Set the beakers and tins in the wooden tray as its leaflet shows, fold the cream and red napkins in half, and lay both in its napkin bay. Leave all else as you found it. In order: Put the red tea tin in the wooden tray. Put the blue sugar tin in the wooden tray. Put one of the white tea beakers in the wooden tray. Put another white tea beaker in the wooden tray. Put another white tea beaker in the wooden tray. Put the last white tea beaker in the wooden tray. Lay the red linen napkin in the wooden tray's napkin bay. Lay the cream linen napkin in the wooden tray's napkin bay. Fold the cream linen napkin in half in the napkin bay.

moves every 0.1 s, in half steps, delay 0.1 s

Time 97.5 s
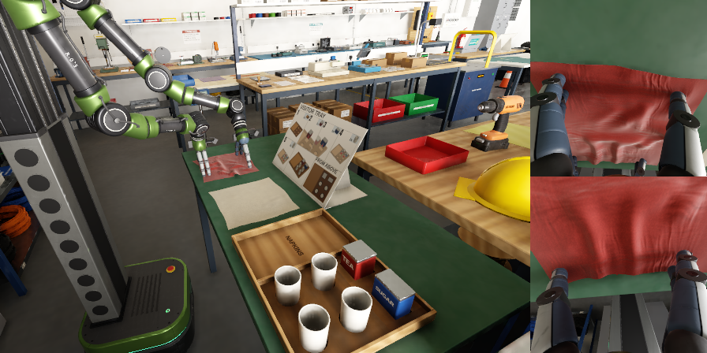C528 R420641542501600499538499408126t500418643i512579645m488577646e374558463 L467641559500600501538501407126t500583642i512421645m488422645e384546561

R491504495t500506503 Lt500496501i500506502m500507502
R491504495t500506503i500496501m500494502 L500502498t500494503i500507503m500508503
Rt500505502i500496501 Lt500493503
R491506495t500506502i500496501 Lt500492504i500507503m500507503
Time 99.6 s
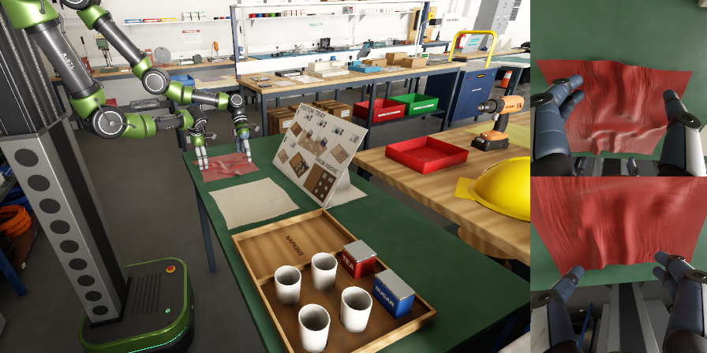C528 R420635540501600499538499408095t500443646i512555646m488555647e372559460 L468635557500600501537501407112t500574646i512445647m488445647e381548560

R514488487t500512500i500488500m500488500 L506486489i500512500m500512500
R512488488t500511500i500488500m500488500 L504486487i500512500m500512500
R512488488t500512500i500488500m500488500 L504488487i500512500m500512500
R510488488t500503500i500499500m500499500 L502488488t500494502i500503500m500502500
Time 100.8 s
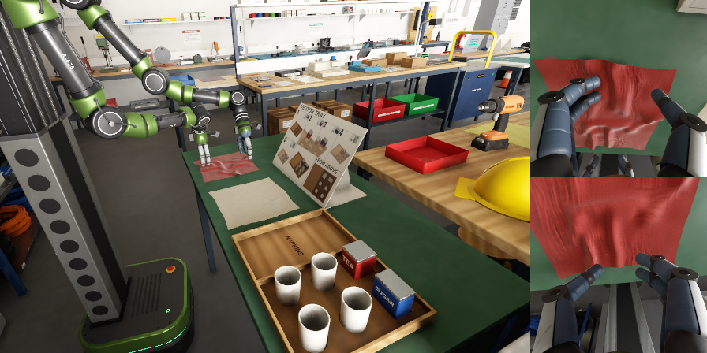C528 R424632537501600499538499408043t500470645i512531646m488530646e372559459 L470632554500600501538501407068t500552645i512467647m488467647e382547558

Lt500488500
Lt500488500
Lt500495500i500504500m500504500
Lt500487498i500512498m500512498
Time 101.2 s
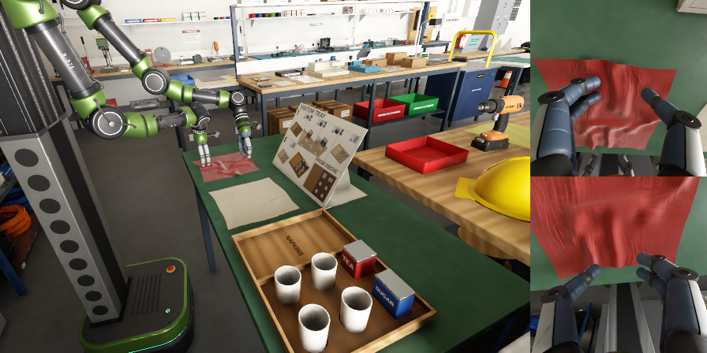C528 R424632537500600499538499408049t500466645i512533647m488533647e372559459 L470632554500600501538501407055t500539645i512467647m488467647e382547558

R500500498502500500500t500503500i500497500m500497500 L498500500t500495500i500502500m500501500
R498512502t500505499i500496499m500496499 L499512504t500496500i500498500
R499528506t500502500i500498500m500498500 L502528512500502500500t500500501
R498542512t500505499i500495499m500495499 L505542515
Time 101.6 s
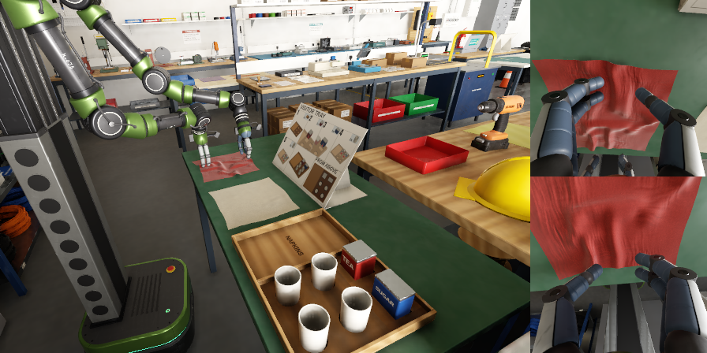C528 R424633537501600499538499408044t500469645i512530646m488530647e372559459 L470633555500600501537501407045t500533645i512471646m488470647e382547558

R498546514t500499500i500500501m500501500 L505548517
R500538510i500501500m500501500 L502538512
R499528504t500498501i500502500 L499526506
R498514500 L496512501
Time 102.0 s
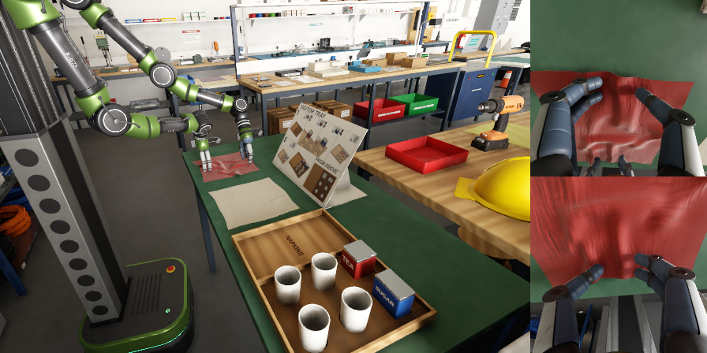C528 R424641540500600499538499408043t500469645i512530646m488530646e375558463 L471641557500600501537501407046t500532645i512469646m488469646e391541561

L496508501
hold
R500508498500500502500
Rt500498501m500499501
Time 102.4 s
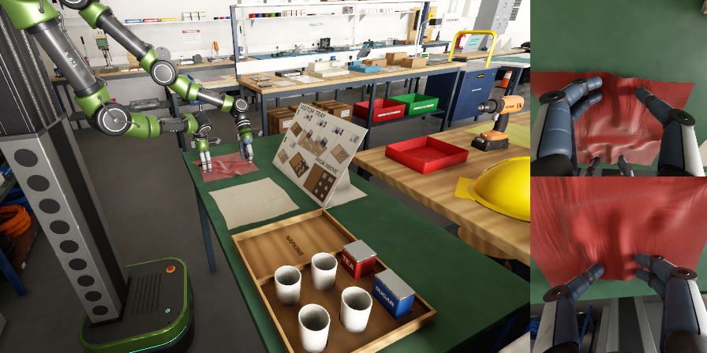C528 R424641540501600500538500408043t500470645i512530646m488531646e375558463 L471641557500600501537501407046t500532645i512469646m488469646e392540561

L496508501500502500500i500500501
hold
R498508498t500498501
Rt500502500i500497500m500497500 Lt500497501i500503501m500503501
Rt500505500i500495500m500495500 Lt500495500i500505500m500505500
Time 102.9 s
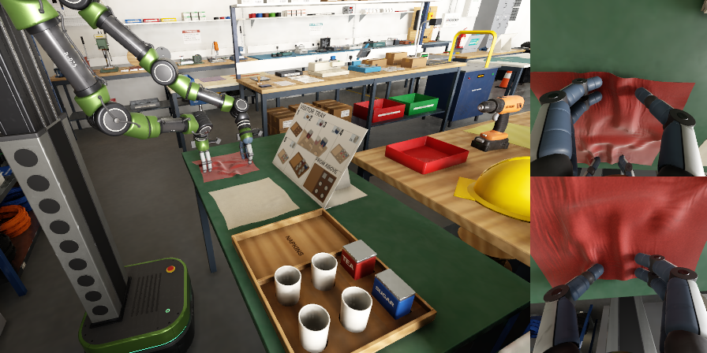C528 R424640540500600500538500408043t500470646i512530646m488530646e375558463 L471641557500600501537501407046t500532645i512469646m488469646e392539561

hold
Rt500505500i500496500m500499500 Lt500494500i500505500m500505500
Rt500500499i500496500 Li500505500m500505500
Ri500496500m500499500 Li500505500m500505500
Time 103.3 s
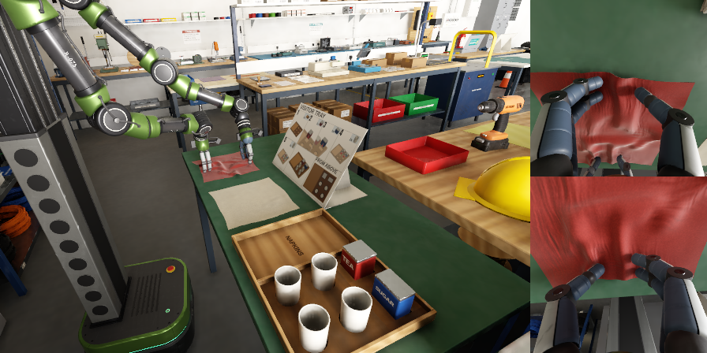C528 R424640540500600500538500408040t500471646i512525646m488531647e376558463 L471640557500600501536501407044t500531646i512470647m488470647e392539561

Rt500505499i500498500m500496500 Lt500494500i500506500m500506500
Rt500516496i500492497m500489498
Rt500525492i500485495m500482496 Lt500493499i500501499
Rt500524491i500483494m500479495 Lt500495498i500504499m500504499
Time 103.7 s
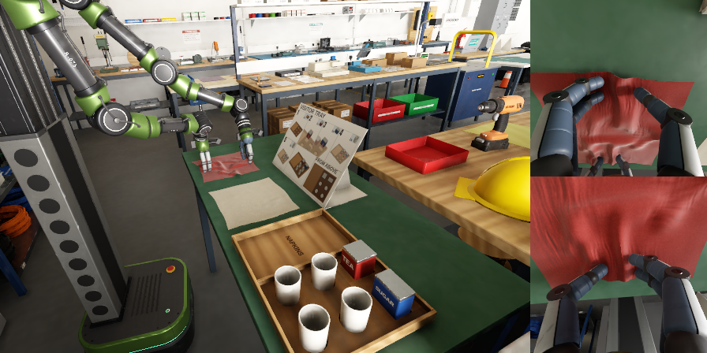C528 R424641540500600499538499408027t500480643i512520645m488530646e376558463 L471640557500600500536500407042t500530646i512471647m488472647e393539561

Rt500516493i500486496m500479495 Lt500485495i500511497m500512497
Rt500507499i500492499m500488498 Lt500477491i500517495m500519494
Rt500499503i500497501m500498501 Lt500477491i500519494m500521494
Rt500495505i500500502m500502503 Lt500484494i500516496m500520495
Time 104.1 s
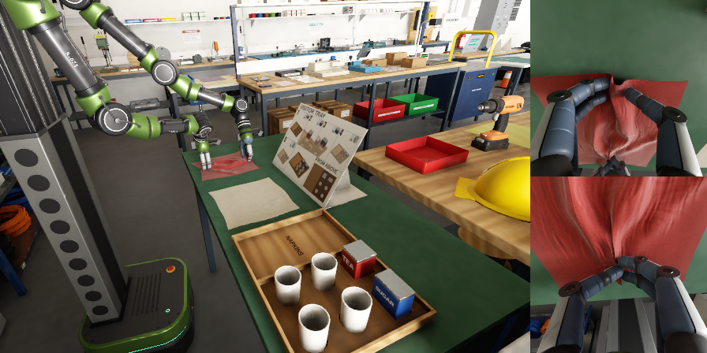C528 R424642540500600500538500408000t500497638i512508642m488511642e375558463 L471641558500600501536501407014t500512640i512483643m488480644e392539561

Lt500492498m500513497
Rt500495504i500501502m500503502 Lt500500502i500503501m500505500
Lt500502503i500502501m500502501
Rt500497502i500502502m500504502 Lt500504504i500500502m500500502
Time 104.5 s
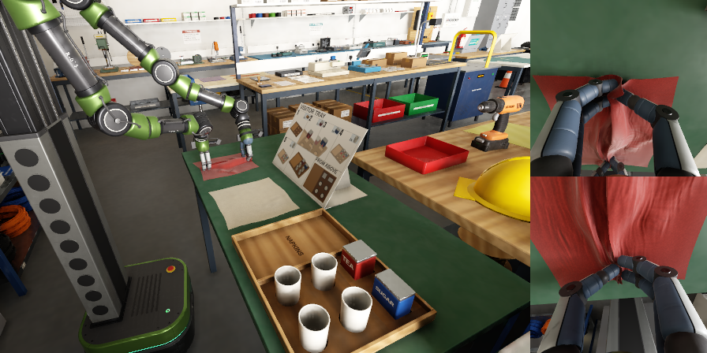C528 R424641540500600500538500408000t500493642i512507644m488510644e375558463 L471642558500600501536501407000t500504638i512491642m488491642e392540561

Rm500504502 Lt500505504i500498502m500498502
Rt500496502i500503502 Lt500505503m500497502
Rm500504502 Lt500504502i500497502m500497502
Lt500504502i500497502m500496502
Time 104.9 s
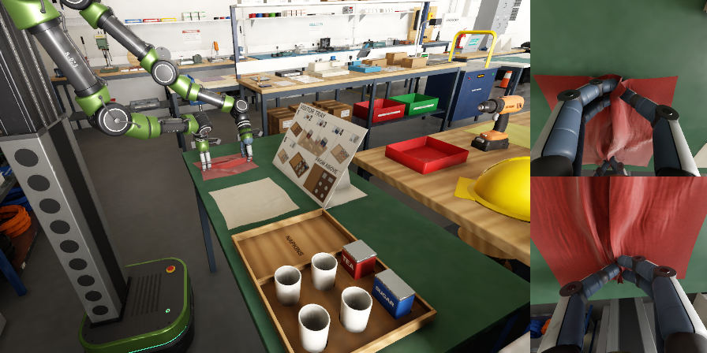C528 R424641540500600500538500408001t500492643i512507645m488512644e375558463 L471641557500600501536501407001t500509642i512490644m488491644e392540561

Rt500496502 Lt500504502i500496502m500496502
Lt500503502i500498502m500497502
R498500500t500493502i500506502m500506502 Lt500495499i500503500m500503500
R496496503t500487502i500513502m500510502 L496502499t500487494i500510497m500510497
R496492503t500483502i500517502m500513502 Lt500481490i500515494m500514494
R496488503t500486501i500515501m500511501 Li500514494m500514494
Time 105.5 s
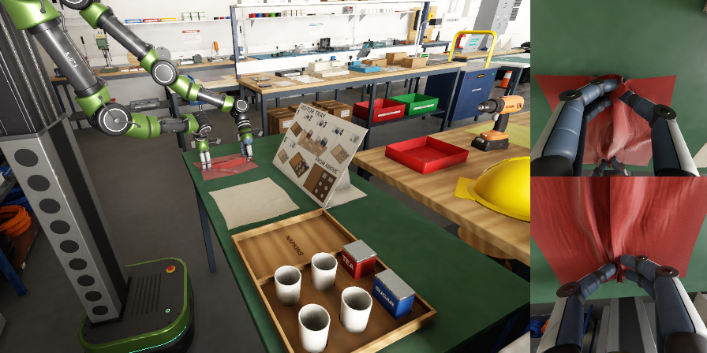C528 R423641540500600500538500408014t500484645i512514646m488517646e375558463 L471641558500600501536501407000t500505641i512492644m488493644e392540561

R498486500t500490500i500510500 Lt500485492i500513494
R500486498t500497500i500504500
Ri500501500m500501500
R500496498
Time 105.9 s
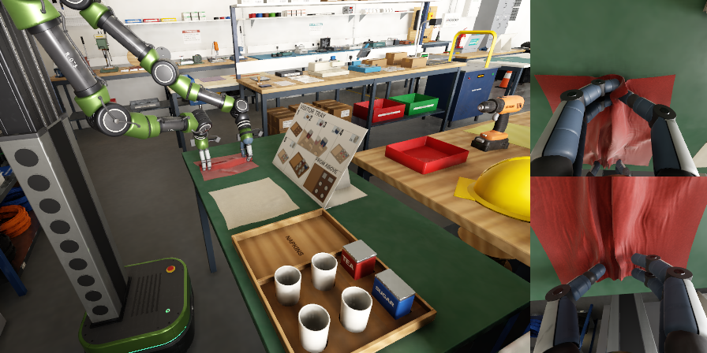C528 R423639541500600500538500408036t500473645i512526647m488526647e375558463 L471641558500600501536501407000t500505641i512493644m488493644e392540561

hold
R498502500
R498506500
R500510498
R500514498
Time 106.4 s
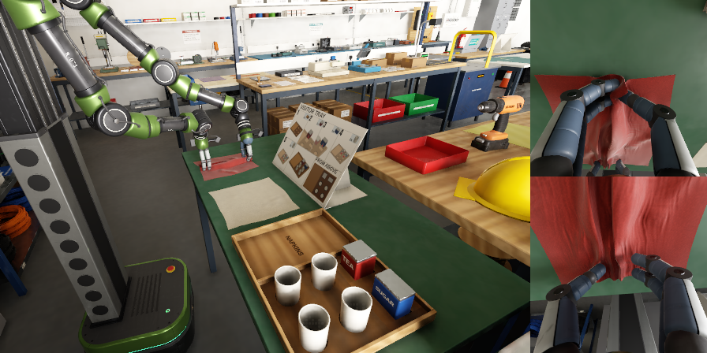C528 R423639541500600500538500408035t500473645i512526647m488526647e375558463 L471641558500600501536501407000t500504641i512493644m488493644e392540561

R500514498
hold
hold
hold
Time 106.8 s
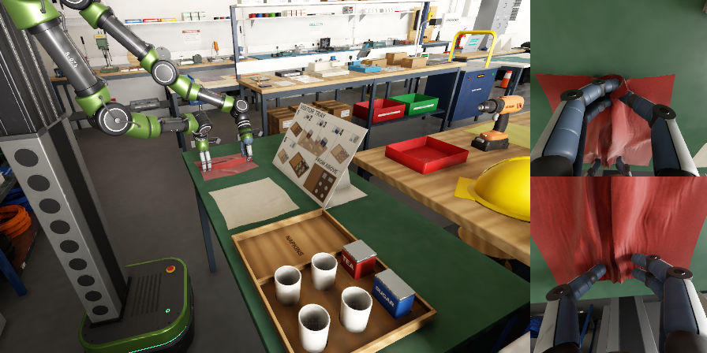C528 R423640541500600500538500408036t500473645i512526647m488526646e375558463 L471641557500600501536501407000t500504641i512493644m488493644e392539561

Rt500503500i500497500m500497500
Rt500505500i500495500m500495500
hold
Rt500505500i500495500m500495500
Rt500505500i500494500m500495500
Rt500505500m500495500
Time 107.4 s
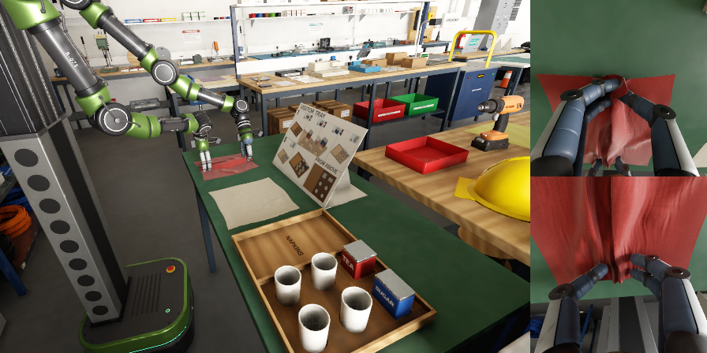C528 R423640541500600500538500408030t500476646i512524647m488523647e375558463 L471641557500600501536501407000t500504641i512493644m488493644e392539561

Rt500506500i500499500m500495500
R498508498t500506500m500495500
Rt500501500m500495500
Ri500498499m500494500
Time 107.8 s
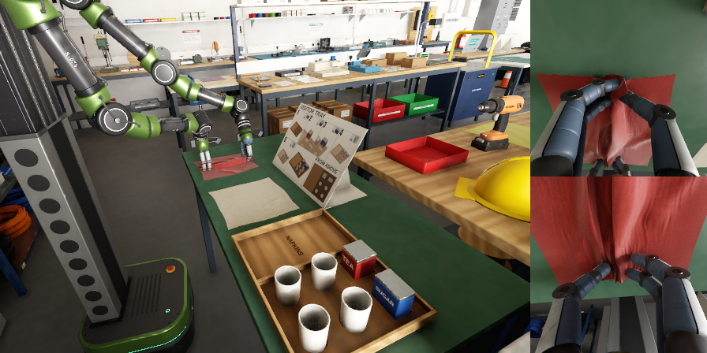C528 R423640541500600500538500408024t500480646i512525647m488517647e375558463 L471641557500600501536501407000t500504641i512493644m488493644e392539561

Rt500500499m500494500
Rm500494500
Rt500505498i500497499m500496498
Rt500515495i500490497m500490496
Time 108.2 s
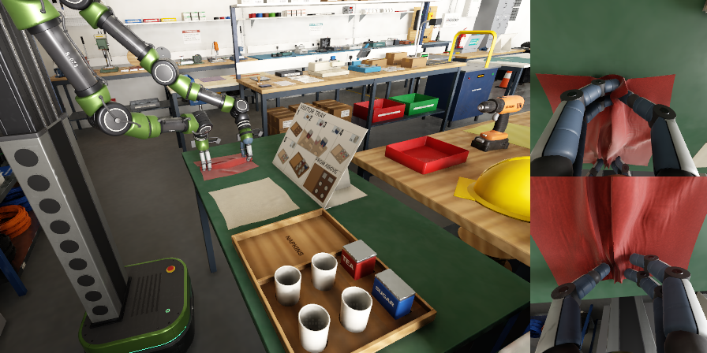C528 R424640541500600500538500408021t500480645i512523646m488514647e375558463 L471641557500600501536501407000t500504641i512493644m488493644e392539561

Rt500523490i500483494m500484492 Lm500514494
Rt500521490i500483494m500482492
Rt500514493i500487496m500486495
Rm500487495
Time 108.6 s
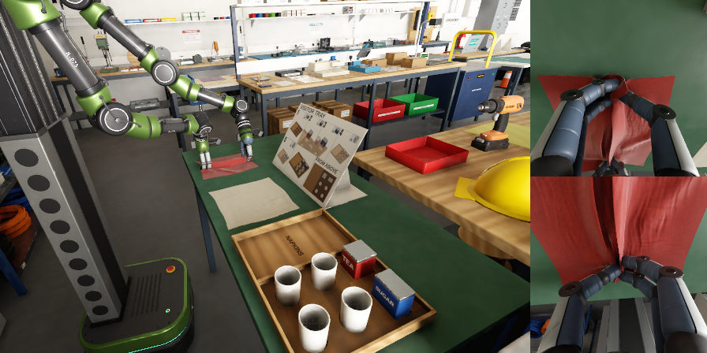C528 R423641541500600500538500408000t500495640i512510642m488506643e375558463 L471641557500600501536501407000t500504641i512493644m488493644e392540561

Rt500512494
Rt500513494i500491497m500486495
hold
Rt500514493m500486494
Rt500515493i500490496m500485494
R500498498m500485493 L496498499
R500496498t500515492 L493496497
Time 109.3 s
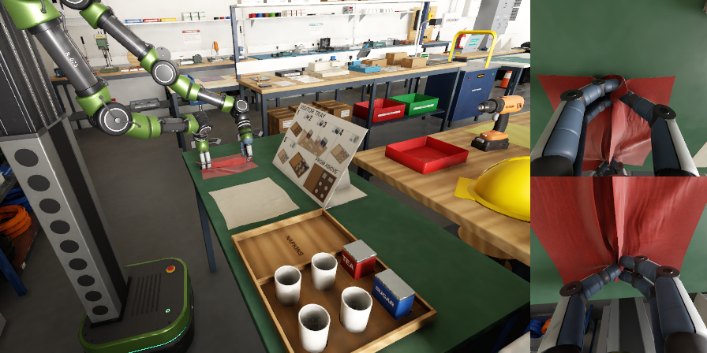C528 R423641541500600500538500408000t500494641i512509644m488506644e375558463 L471641557500600501536501407000t500504641i512493644m488493644e392540561

R502488500m500484493 L491488497
R504480501t500516492 L491480497
R502468502i500489495 L491466497
R500458500m500483492 L493458497
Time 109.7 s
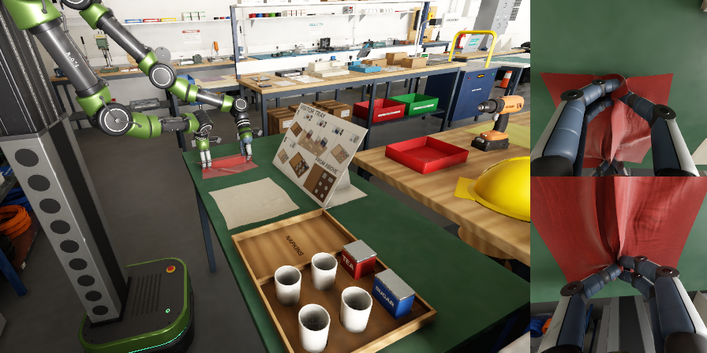C528 R424639541500600500538500408000t500495642i512509644m488506645e375558463 L470639557500600501536501407000t500505641i512493644m488493644e389542561

R498452498t500516491 L496450499
R500450498 L498448498
R500462498 L498460498
R500478498 L498476498
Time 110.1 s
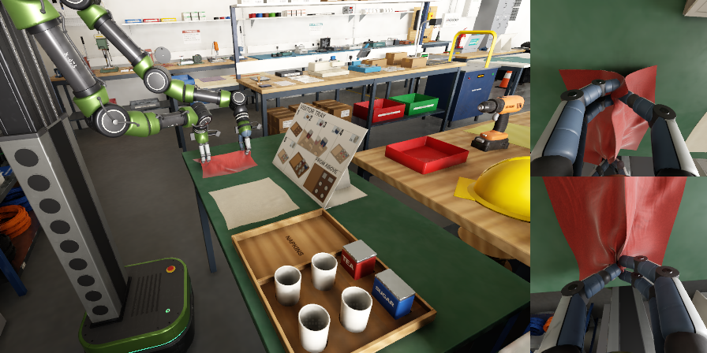C528 R424631541500600500538500408000t500495642i512509644m488506645e374559462 L470631557500600501536501407000t500505641i512493644m488493644e383546560

hold
hold
hold
hold
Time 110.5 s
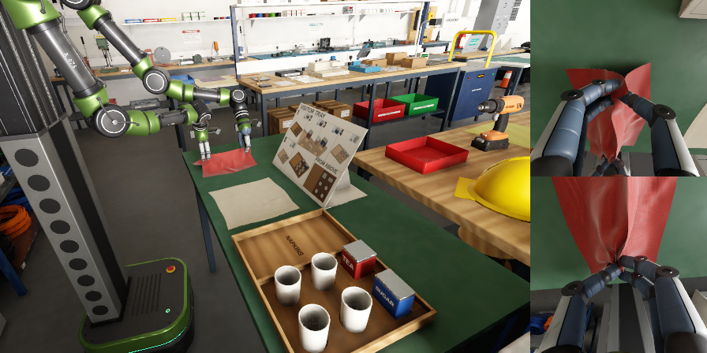C528 R424629541500600500538500408000t500495642i512509644m488506645e374559461 L470630557500600501536501407000t500505641i512493644m488493644e382547559

hold
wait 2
R499478494 L499480494
R500458490 L500458490
R501432482 L501432482
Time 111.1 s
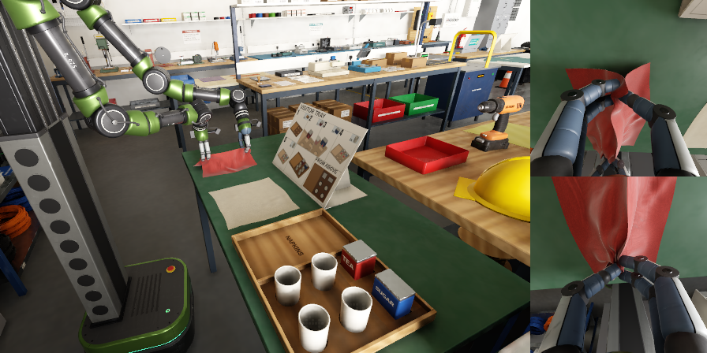C528 R424629541500600500538500408000t500495642i512509644m488506645e374559461 L470629557500600501536501407000t500505641i512493644m488493644e382547559

R500418478 L500416478
R500410476 L500410474
R500410476 L502410475
R503422479 L503422479
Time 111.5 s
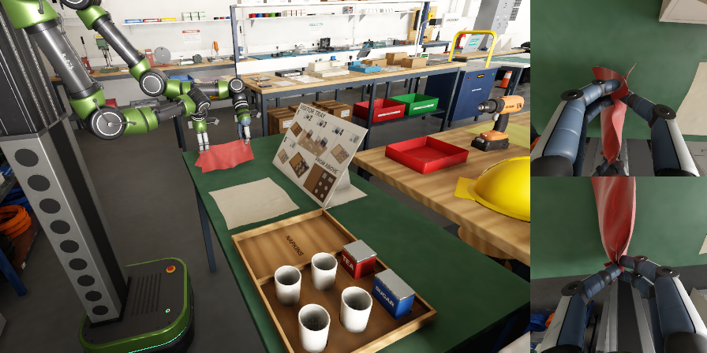C528 R425616538500600500538500408000t500495642i512509644m488506645e372560458 L470616554500600501536501407000t500505641i512493644m488493644e379549558

R503438483 L502438486
R500464490 L500462490
R499482496
hold
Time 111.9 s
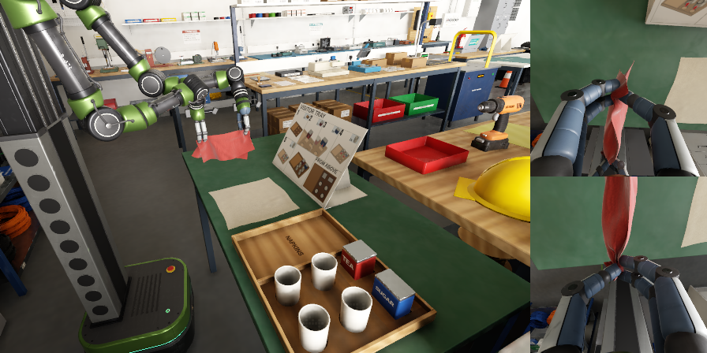C528 R425605535500600500538500408000t500495642i512509644m488506645e371560457 L471605551500600501536501407000t500505641i512493644m488493644e379549557

hold
hold
hold
hold
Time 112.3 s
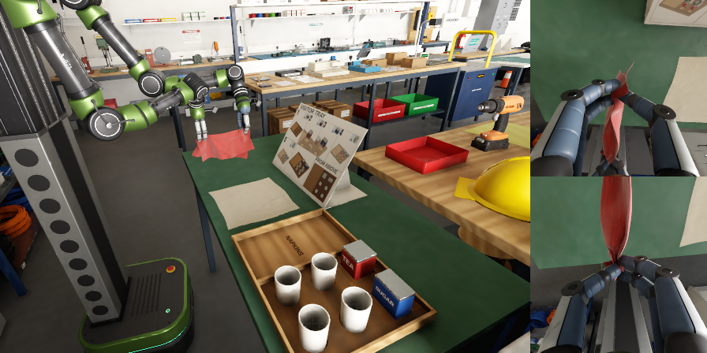C528 R425604535500600500538500408000t500495642i512509644m488506645e371560458 L471604551500600501536501407000t500505641i512493644m488493644e379549557

hold
hold
hold
hold
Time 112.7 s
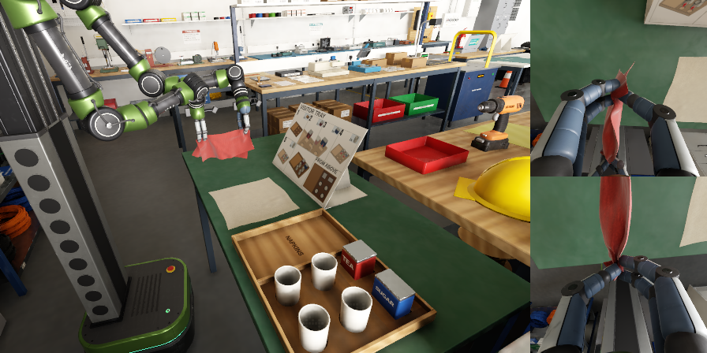C528 R425604535500600500538500408000t500495642i512509644m488506645e372560458 L471604551500600501536501407000t500505641i512493644m488493644e379549557

hold
hold
hold
hold
